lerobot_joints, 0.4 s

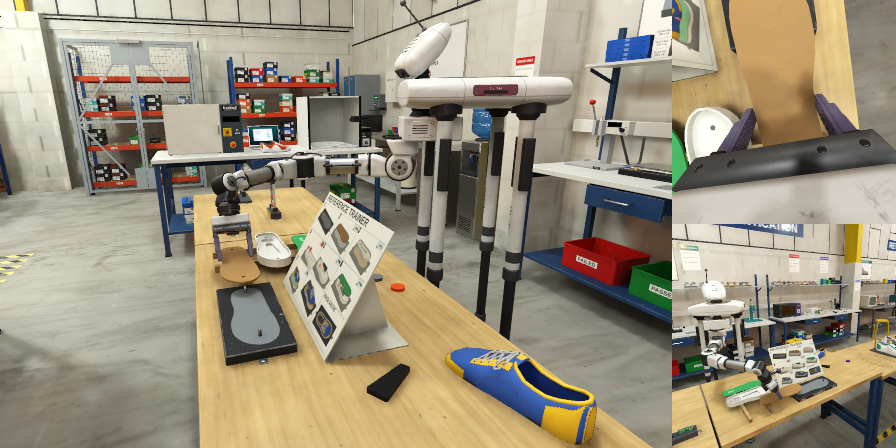R joints 5 89 -92 67 -67 73 -57, 762 394 72, -20 41 -89, 91 41 -1, 82. Torso joints 656. Base. Camera 382 1564 513, 6 -96 -28, -100 -6 -1
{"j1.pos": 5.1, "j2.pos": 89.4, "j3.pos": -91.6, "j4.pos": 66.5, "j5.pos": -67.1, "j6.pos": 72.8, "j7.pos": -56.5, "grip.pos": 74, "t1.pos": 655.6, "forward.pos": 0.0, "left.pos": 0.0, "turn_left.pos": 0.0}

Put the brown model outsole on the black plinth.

{"j1.pos": -6.2, "j2.pos": 89.8, "j3.pos": -91.8, "j4.pos": 61.5, "j5.pos": -68.2, "j6.pos": 70.1, "j7.pos": -50.3, "grip.pos": 66, "t1.pos": 655.6, "forward.pos": -0.3, "left.pos": 0.1, "turn_left.pos": 0.0}
